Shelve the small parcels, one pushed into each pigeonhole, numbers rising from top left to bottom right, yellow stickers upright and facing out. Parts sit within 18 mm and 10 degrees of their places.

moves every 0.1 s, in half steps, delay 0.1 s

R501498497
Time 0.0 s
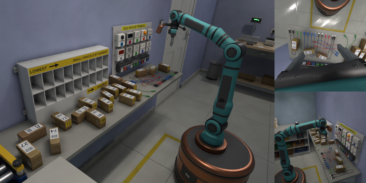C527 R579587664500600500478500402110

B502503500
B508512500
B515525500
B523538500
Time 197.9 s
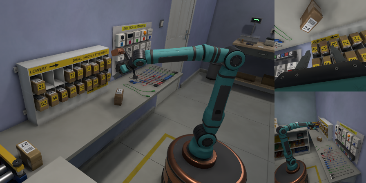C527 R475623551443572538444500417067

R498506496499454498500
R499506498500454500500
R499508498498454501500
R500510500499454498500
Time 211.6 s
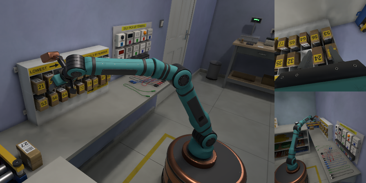C527 R400616468441570539445500417057

R478564386
R471564389500502500500
R465564391
R462566392500502500500
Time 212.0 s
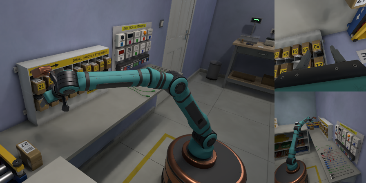C527 R396627448442571540444500417065

R462566392500502500500
R464566392
R468564392498502501500
R472560397
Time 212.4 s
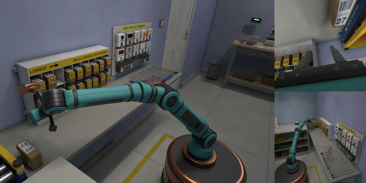C527 R389639428442571541443501418065

R482552410
R488544429
R493528453
R497514477
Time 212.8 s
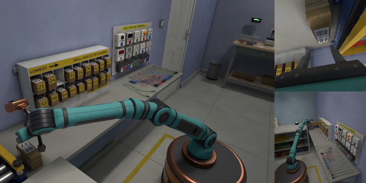C527 R385649413443571541442500418065

hold
hold
hold
hold
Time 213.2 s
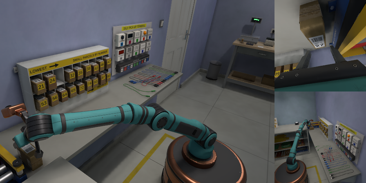C527 R385650411442571541442500418065

R502514504500500500496
R498530505
R495544509500502500496
R495548509
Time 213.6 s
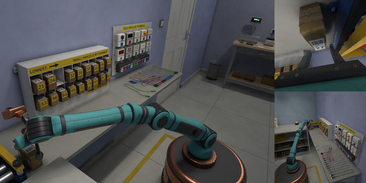C527 R384655411443571541442500418058

R495542509500500500496
R499532507
R500516504
hold
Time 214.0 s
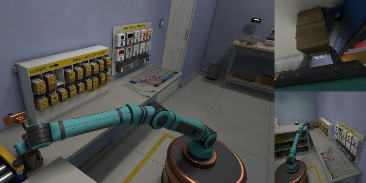C527 R383662412443571541442500419054

hold
R503498501500500500496
hold
R503496503501500502496
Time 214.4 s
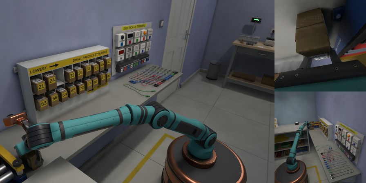C527 R383663412443571541442500419050

hold
R503492503
R505474507500502500496
R510454513500506500500
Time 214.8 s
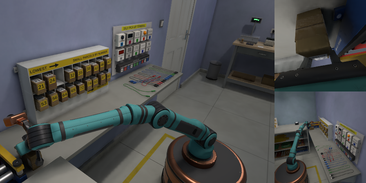C527 R383662412442571541442500419049

R525434533500516500500
R539428551500524500500
R553430569500532500500
R561440579500536500500
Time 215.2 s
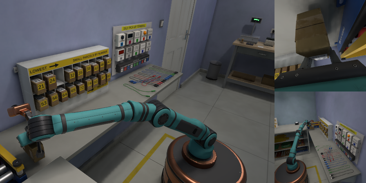C527 R388651420448571548432500426048

R566452585500540500500
R569464588500540500500
R571474592500540500500
R571480592500540500500
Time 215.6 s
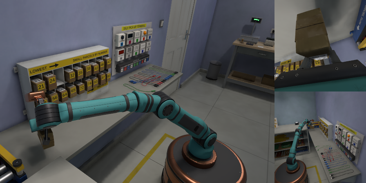C527 R400644435460570559417499444048

R571484594499540498500
R571488594499540498500
R573492593499538498500
R573496591502538499500
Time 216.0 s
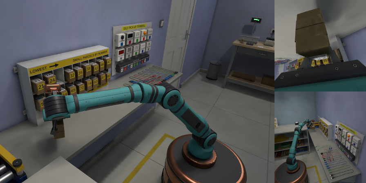C527 R412642451475571566406499465048

R573498591501538497500
R572502589499538498500
R573504591499538498500
R573508591500538500500
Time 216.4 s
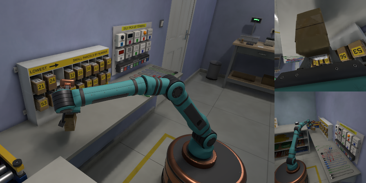C527 R424643467491571570401500487048

R572514589500538500500
R570520586500538500500
R569530584499538498500
R566538581499536498500
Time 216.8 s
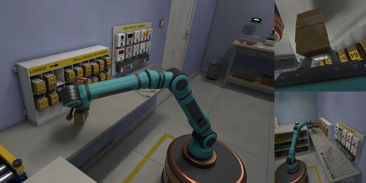C527 R436646482507571570401499510048

R562548576499534498500
R556554566500530500500
R542556548500522500500
R528550530500514500500
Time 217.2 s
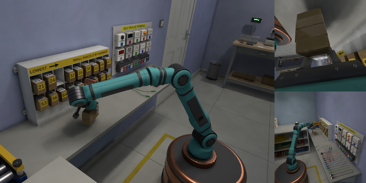C527 R446656494520571568404500528048

R513538516500508500500
R508526508
R503512503
hold
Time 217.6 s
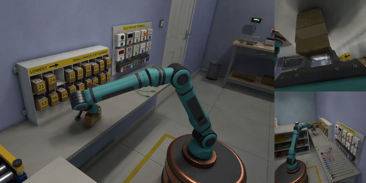C527 R447662496523570567405500532048

hold
hold
R501496502500500500516
R500494500
R501482497
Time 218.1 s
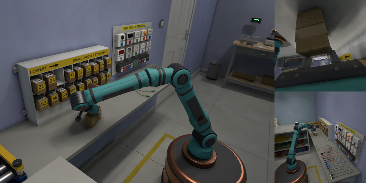C527 R447662496523570567405500532064

R500464494
R498436490500498500500
R497414488500494500500
R498408494500484500500
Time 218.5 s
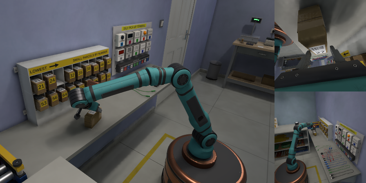C527 R446653494522570568405500531064

R499412503500472500500
R498426510500462500500
R496438512500456500500
R497452514500454500500
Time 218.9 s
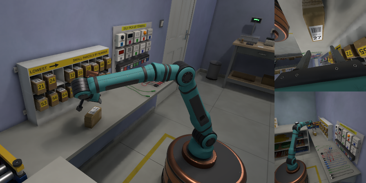C527 R446640495508570570401501511064

R496462512499452503500
R496472510499452503500
R495476509498452501500
R494482507498454501500
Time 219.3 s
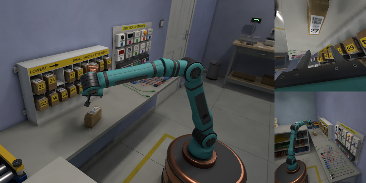C527 R445635497488571570402501482064

R495486504496454502500
R497488503496454502500
R496490502496454500500
R494490502497454499500
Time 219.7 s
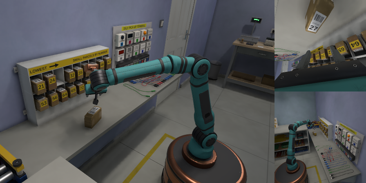C527 R443633497469572562410500455064

R494492502497454499500
R496494502497452499500
R496494500496452500500
R497496499496452500500
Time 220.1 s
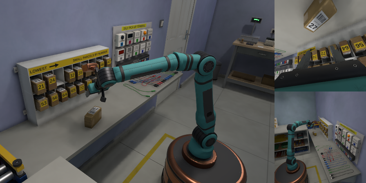C527 R442632497454573550427501432064

R497496499496454500500
R497496499497454499500
R497498499497454499500
R500498500499454498500
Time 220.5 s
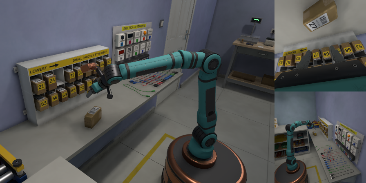C527 R441632497443575534449500414064

R502500499499454498500
R502500499498454501500
R500504500498452501500
R500504500499452503500
